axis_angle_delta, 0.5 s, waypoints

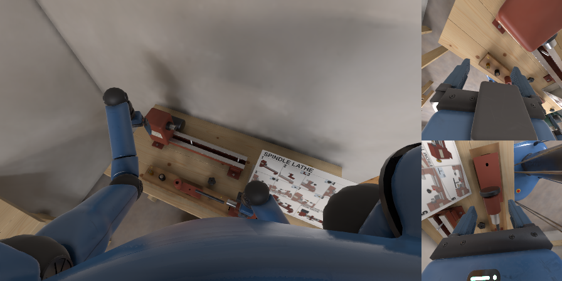R 208 -168 946, 0 0 -100, -86 51 0, 70. L 582 260 1029, 0 0 -100, 0 -100 0, 94. Base. Camera 96 -10 1718, 50 -7 -86, -14 -99 0

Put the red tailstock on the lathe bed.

right position: -0.1 0.0 -8.3
left position: 0.0 0.0 0.0
base: 0.0 0.0 0.0
